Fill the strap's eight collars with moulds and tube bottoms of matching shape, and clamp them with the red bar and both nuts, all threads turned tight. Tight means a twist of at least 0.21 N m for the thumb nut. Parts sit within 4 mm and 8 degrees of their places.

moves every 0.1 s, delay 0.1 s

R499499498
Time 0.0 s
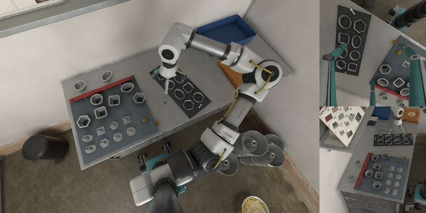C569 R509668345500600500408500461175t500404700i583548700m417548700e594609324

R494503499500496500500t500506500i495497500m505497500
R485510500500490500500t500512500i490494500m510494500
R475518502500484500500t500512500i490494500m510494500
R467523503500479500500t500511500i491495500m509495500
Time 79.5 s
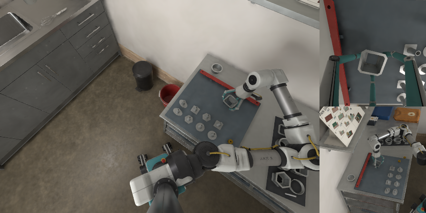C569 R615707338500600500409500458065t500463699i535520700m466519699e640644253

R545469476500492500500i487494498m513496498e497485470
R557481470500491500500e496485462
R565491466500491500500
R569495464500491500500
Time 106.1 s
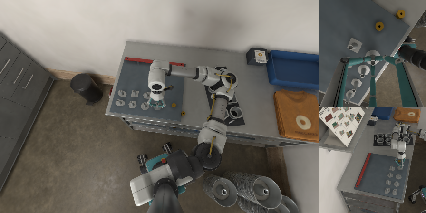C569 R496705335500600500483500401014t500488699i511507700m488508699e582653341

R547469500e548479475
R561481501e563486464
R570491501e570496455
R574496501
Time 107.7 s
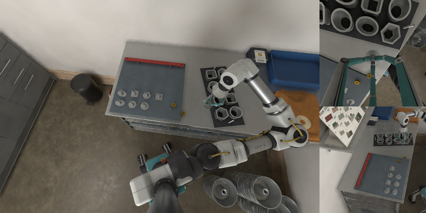C569 R579696333499600500483500401014t500488699i511506700m488508699e638650275

R574498486e504468426
R574497486501499499500e500472433
R574497486e497478442
R572499486e494478450
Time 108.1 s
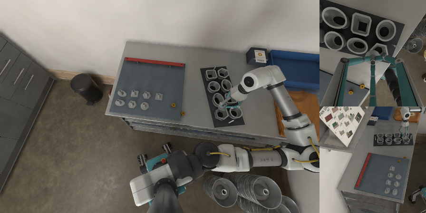C569 R602696329499600500483500401014t500488699i511506700m488508699e640643253

R566507487e494484459
R556516488
R539524491
R523527495
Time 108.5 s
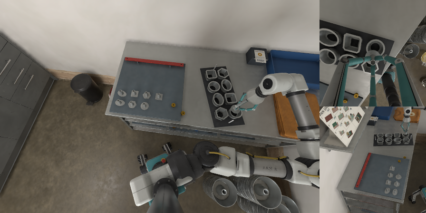C569 R622699326499600500484500401014t500488699i511506700m488508699e639637239

R510521497
hold
hold
Ri486491494
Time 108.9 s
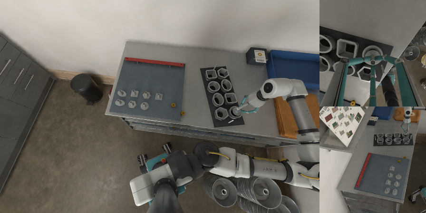C569 R626705325500600500484500401014t500488699i511506700m488508699e638637236

hold
hold
R499507501
R499515502
R499523502
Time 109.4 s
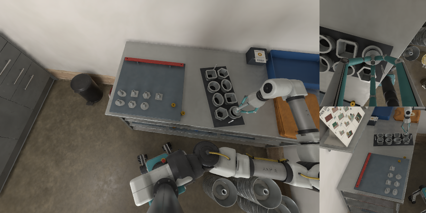C569 R626706325500600500484500401014t500488699i511506700m488508699e638638236

R499525501499500499500
R499524499e502507503
R499521499t500508498i489494496m510493496
R499514499t500503499i496498499m503498499
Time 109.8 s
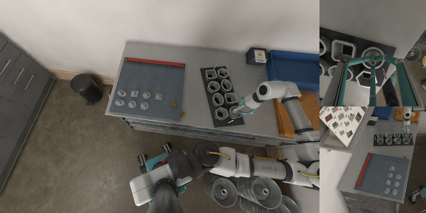C569 R626713325500600499484500401014t500488699i511506700m488508699e638638237

R499508499t500499500i501500500m499500500
Rt500499500i501500500m499501500
Rt500498500i502501500m499501500
Rt500498500i502501500m498501500
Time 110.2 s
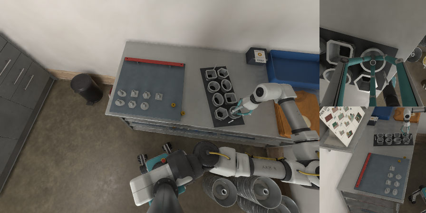C569 R626717325501600499484499401017t500486700i513507700m486508699e638640237

Rt500496500i503502500m497502500
Ri503502500
Rm499500500
hold
hold
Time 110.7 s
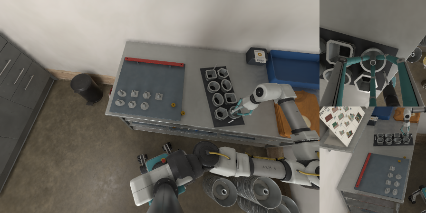C569 R626718325501600499484499401025t500482700i517510700m483510699e638640237

Ri500500499
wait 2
R498486499t500498500i501501500m499501500
R495473500
R487461500500499500500
R475459501500497500500t500498500i502501500m498501500
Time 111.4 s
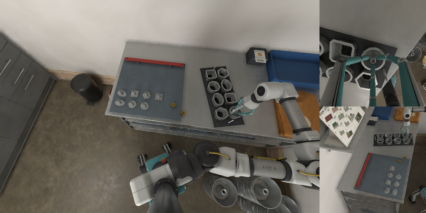C569 R625713326501600500484500401028t500480700i517510699m483510699e638639237

R457466503500495500500t500498500e502499516
R441477505500494500500e503502525
R429487506500494500500i501500500e504505534
R423494507500493500500e504505542
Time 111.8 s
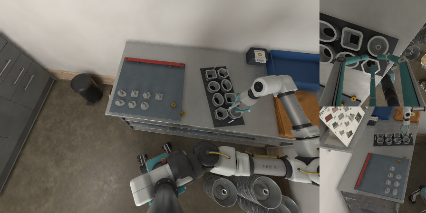C569 R613703327501600500489500401031t500478700i519511699m481511699e639637240

R421497507500493500500e503506549
R421499506500493501500e500508556
R420499506500493501500e498512562
R420499506500493501500
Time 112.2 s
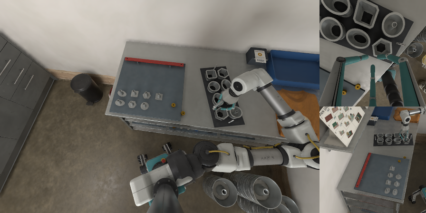C569 R589703329501600500496500400032t500478700i519511699m481511699e640639255

R420499506500493501500
R421499506500493501500
R421499506500493501500
R421499505500493500500
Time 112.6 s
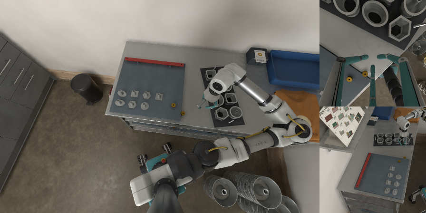C569 R565703331501600500504500400032t500478700i519511699m481511699e637644278

R420499505500493500500
R420499505500493500500
R420498506500493501500e440522578
R420498505500493501500e435517571
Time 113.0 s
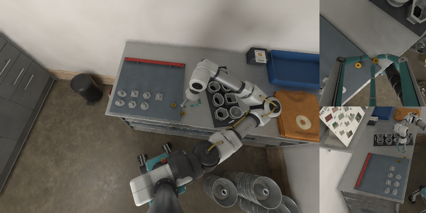C569 R540703333501600500511500401032t500478700i519511699m481511699e624653307

R420499505500493501500e434504562
R420499505500493500500e434493555
R421499505501493500500e434482547
R421498505501493500500e433480541
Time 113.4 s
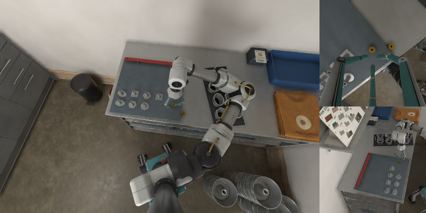C569 R516703335501600499519499402032t500478700i519511699m481511699e602657329

R421498505501494501500e432484535
R421499505501494501500e432483529
R421499505500493501500e431483524
R422499505501493501500e430485519
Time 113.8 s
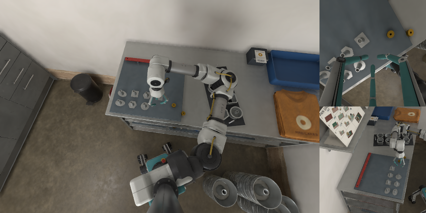C569 R492703337501600500525499403032t500478700i519511699m481511699e580651342

R422499505501493501500e429490515
R422499505501493501500e429494511
R425499505501494501500
R431500504500494501500
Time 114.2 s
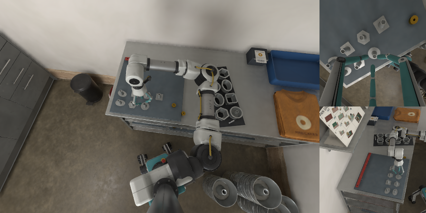C569 R468703339501600500533499405032t500478700i519511699m481511699e557646347

R446506503
R462512501500497501500
R479511500501498501500
R490507500
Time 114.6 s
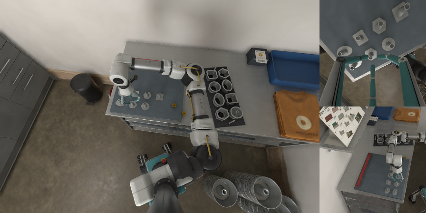C569 R452705340501600499537499407032t500478700i519511699m481511699e540646348

hold
hold
hold
hold
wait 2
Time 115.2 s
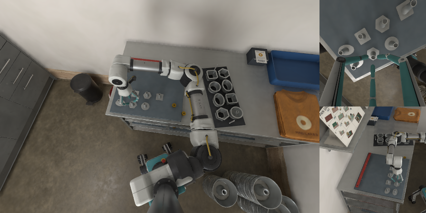C569 R451706341500600500538500407032t500478700i519511699m481511699e538647348

R500499498
hold
hold
R500499498
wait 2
R500509498
R501520499
R501527499
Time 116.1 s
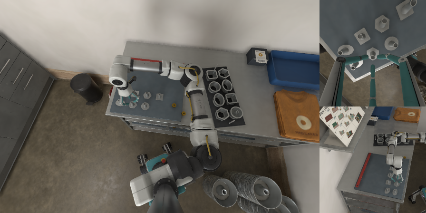C569 R451707340500600500538500407032t500478700i519511699m481511699e539647348

R500527499
R500519499
hold
hold
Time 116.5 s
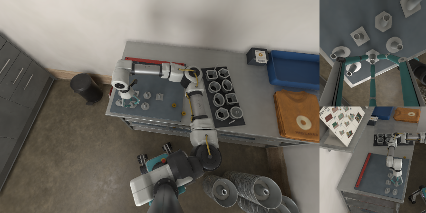C569 R451715340500600500538500407032t500478700i519511699m481511699e539651348

Rt500504500i498499500m502498500
Rt500506500i496498500m504497500
Rt500506500
Rt500506500i496498500m504498500
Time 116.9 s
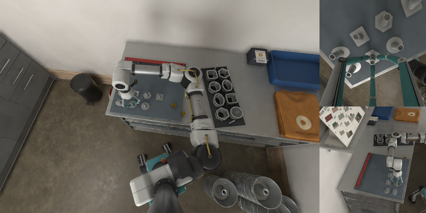C569 R451716340500600500538500407024t500483700i517510699m483509699e539652348

Rt500506500i496498500m504498500
Rt500506499i496498500m504498500
Rt500501499i496498500m501500500
Rt500504499i497498499m503498499
Rt500509497i491494496m511493496
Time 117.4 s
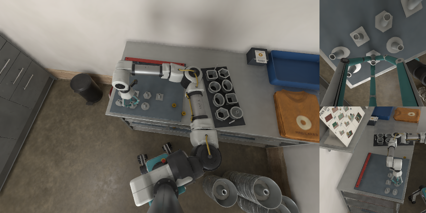C569 R451716340500600500538500407016t500488700i513508700m486508700e539652348

Rt500513496i487492495m515491494
Rt500511496i487492495
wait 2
R499486498
R500473498
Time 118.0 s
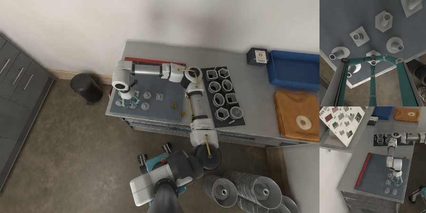C569 R451716340500600500538500407013t500490699i512507699m487508699e539652348

R502458498
R507452498500501499500
R521453498500502499500
R536459497500503499500e534476499
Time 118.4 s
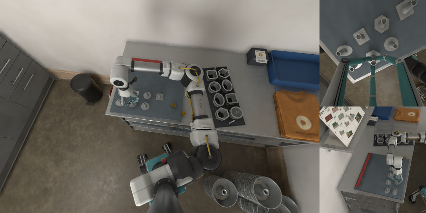C569 R452706340500600500538500407013t500490699i512507699m487508699e540647348

R554472497500504500500e555477497
R567483496500504500500e569483494
R575493495499504500500
R578497495499504499500
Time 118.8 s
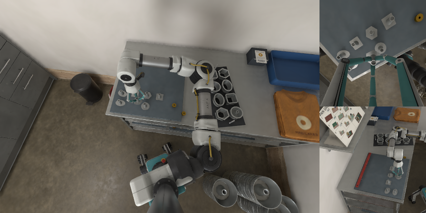C569 R466696340500600501534501406013t500490699i512507699m487508699e553640347

R579499495499504499500
R579499495500504499500t500511496i485492493m516490493
R579498495500504499500t500510497i487493495m514491495
R579498495500504499500
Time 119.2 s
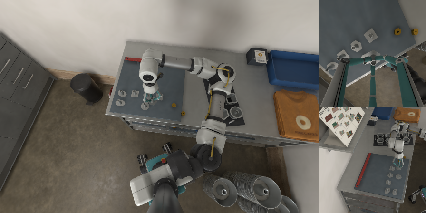C569 R490696339500600500530500405013t500490699i512507699m487508699e577641343

R578499495500504499500m514492494
R578499495500504499500
R579499495500504499500
R579498494500504499500
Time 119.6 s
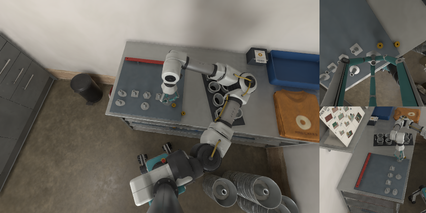C569 R514696339500600500526501403013t500490699i512507699m487508699e600644331

R579498493499504499500
R578498492499504499500
R577499490500504500500
R577499488500504499500
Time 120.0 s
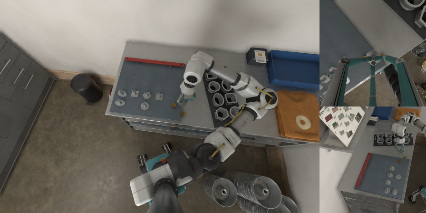C569 R538696337500600500522500402013t500490699i512507699m487508699e620647313

R578499484500504499500
R577498482500504499500e537509417
R576498480500504499500e530509417
R575498478500504500500e523504415
